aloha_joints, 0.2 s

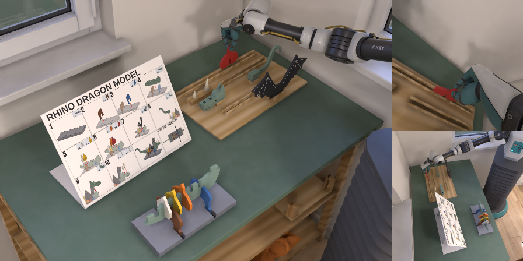R joints 25 57 54 34 -58 28, 415 -756 119, 0 0 -100, 61 -79 0, 0, tips 15 35 124, 16 55 126, 7 44 71, -10 41 63, -21 39 57. Torso joints 377. Base. Camera 719 743 1152, -9 -71 -70, -99 10 3
[0.428, 0.987, 0.943, 0.587, -1.008, 0.482, 0.00, 0.015, 0.035, 0.124, 0.016, 0.055, 0.126, 0.007, 0.044, 0.071, -0.010, 0.041, 0.063, -0.021, 0.039, 0.057, 0.377, 0.000, 0.000, 0.000]

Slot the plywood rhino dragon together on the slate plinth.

[0.373, 1.049, 1.078, 0.659, -1.076, 0.498, 0.00, 0.015, 0.039, 0.124, 0.016, 0.051, 0.125, 0.007, 0.044, 0.071, -0.010, 0.041, 0.063, -0.021, 0.039, 0.056, 0.377, 0.000, 0.000, -0.001]
